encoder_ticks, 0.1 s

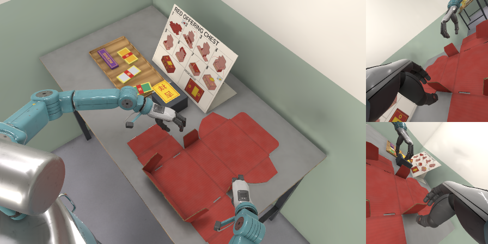R joints 46 35 -33 84 73 -50 -32, 609 -176 116, 24 26 -94, 63 69 35, 40, tips 15 20 124, 21 74 125, 4 74 125. L joints 58 44 -58 88 78 -34 -18, 604 164 117, 24 -25 -94, -65 67 -35, 40, tips 15 -19 124, 21 -74 125, 4 -74 125. Torso joints 293. Base. Camera 207 -404 1173, 35 45 -83, 78 -62 -1
2572,2443,1670,3005,2884,1479,1689,40,15,20,124,21,74,125,4,74,125,2706,2552,1389,3047,2935,1657,1838,40,15,-19,124,21,-74,125,4,-74,125,293,0,0,2048

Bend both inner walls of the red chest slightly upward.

2492,2512,1738,3020,3020,1488,1551,40,15,20,124,21,74,125,4,74,125,2624,2640,1448,3073,3112,1689,1643,40,15,-19,124,21,-74,125,4,-74,125,293,0,0,2048
